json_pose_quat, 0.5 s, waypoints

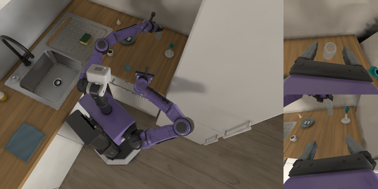R 436 44 1083, 74 46 -49, 53 -85 0, 94. L 816 279 1052, 82 4 -57, 4 -100 0, 81. Base. Camera -39 -360 2112, 29 27 -92, 70 -71 2
{"right": {"position": [0.436, 0.044, 1.083], "rotation": [0.139, -0.830, -0.240, -0.484], "gripper": 0.094}, "left": {"position": [0.816, 0.279, 1.052], "rotation": [0.010, -0.887, -0.019, -0.461], "gripper": 0.081}, "base": [0.000, 0.000, 0.000]}

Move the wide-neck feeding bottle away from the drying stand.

{"left": {"position": [0.833, 0.278, 0.986]}}
